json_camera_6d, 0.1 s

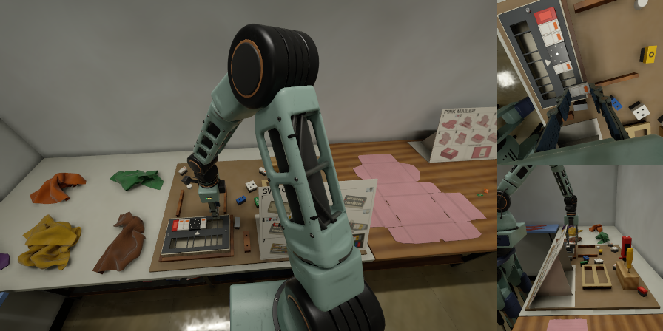R -130 175 741, 1 68 73, -7 -73 68, 43. Base. Camera 780, 0 -69 -73
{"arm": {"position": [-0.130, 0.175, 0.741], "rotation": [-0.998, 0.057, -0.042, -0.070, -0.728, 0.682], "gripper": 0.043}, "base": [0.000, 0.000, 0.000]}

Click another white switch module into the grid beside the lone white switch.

{"arm": {"position": [-0.148, 0.196, 0.733], "rotation": [-0.998, 0.053, -0.042, -0.068, -0.724, 0.686], "gripper": 0.034}, "base": [0.000, 0.000, -0.001]}
